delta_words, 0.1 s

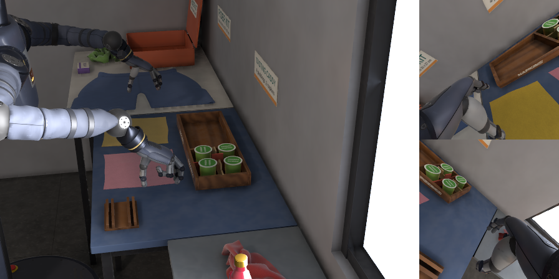R -143 788 1346, 0 100 0, 97 0 25, 74, tips 15 2 124, 24 91 126, 7 91 125, -10 40 66, -21 39 60. L -262 788 2060, 0 100 0, -97 0 -26, 96, tips 16 12 123, 21 -101 126, 4 -106 125, -13 -107 121, -28 -103 103. Base. Camera 960, 0 44 90, 100 1 0

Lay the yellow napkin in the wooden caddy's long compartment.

R right 0 open 5t500496500i500505500m499503500r500498507l501500502 L right 0t500500500i500496498m500500500r500500500l500500500 B500500500
